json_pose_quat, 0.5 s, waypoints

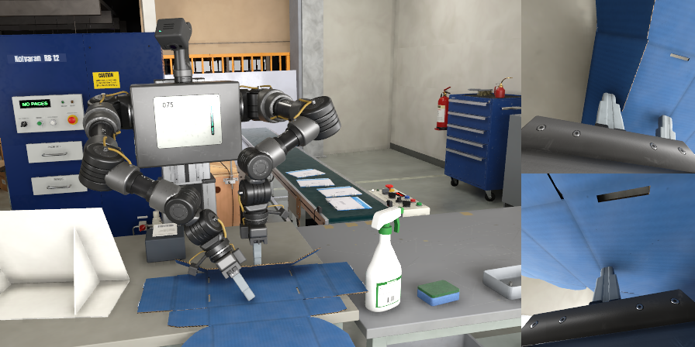R 605 72 58, 34 47 -82, -94 14 -31, 0. L 475 129 85, 0 0 -100, 99 -13 0, 0. Base. Camera 1646 -159 626, -94 25 -23, 26 97 -3
{"right": {"position": [0.605, 0.072, 0.058], "rotation": [0.298, -0.653, 0.694, 0.057], "gripper": 0.000}, "left": {"position": [0.475, 0.129, 0.085], "rotation": [0.001, 0.753, 0.658, 0.000], "gripper": 0.000}, "base": [0.000, 0.000, 0.000]}

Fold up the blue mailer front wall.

{"right": {"position": [0.602, 0.072, 0.045], "rotation": [0.284, -0.657, 0.696, 0.063]}, "left": {"position": [0.473, 0.131, 0.085], "rotation": [0.001, 0.753, 0.659, -0.001]}, "base": [0.000, 0.000, -0.001]}
